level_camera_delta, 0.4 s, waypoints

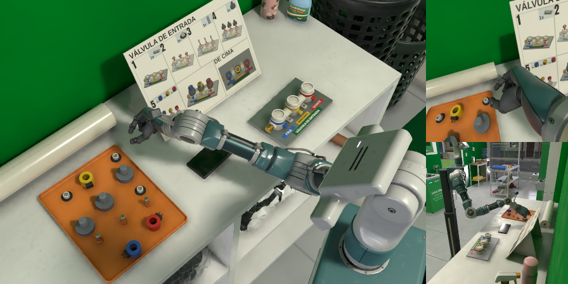R -219 1116 828, -71 68 -17, -23 0 97, 10, tips 16 27 123, 17 61 124, 6 43 73, -10 40 65, -22 39 59. Base. Camera 2127, 0 81 58, 100 -1 0

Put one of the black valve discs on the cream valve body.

R478538499501499496507t499497501i498508502m500500501r500500500l500500501 B500500500
